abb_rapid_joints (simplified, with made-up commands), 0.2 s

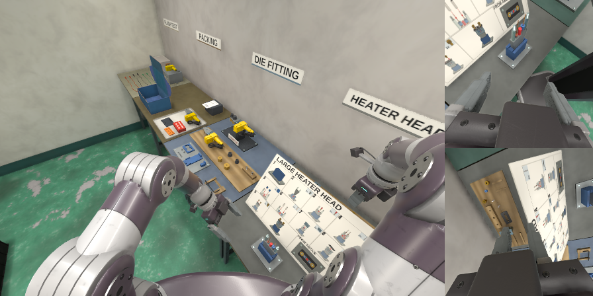R joints 40 2 16 107 0 47 113, 334 -418 314, 10 -8 -99, -45 89 -12, 30. L joints -14 7 64 83 58 54 -148, 317 -32 151, -29 -63 -72, -91 41 0, 94. Torso joints 739. Base. Camera 24 0 820, 73 1 -69, 1 -100 0
T_ROB_R: MoveAbsJ [40.0,1.5,16.0,107.4,0.1,47.5,112.9], v10, fine, tool0;
T_ROB_R: g_MoveTo 30.1;
T_ROB_L: MoveAbsJ [-13.9,6.7,63.7,83.5,57.8,53.8,-147.8], v10, fine, tool0;
T_ROB_L: g_MoveTo 94.0;
Set_torso [739.0];
Set_base [0.0,0.0,0.0];

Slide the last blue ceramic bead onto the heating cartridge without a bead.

T_ROB_R: MoveAbsJ [43.7,10.1,15.9,99.6,-0.4,46.9,110.9], v300, fine, tool0;
T_ROB_L: MoveAbsJ [-13.9,6.8,63.7,83.5,57.7,53.8,-147.7], v10, fine, tool0;
Set_base [0.0,0.1,0.0];
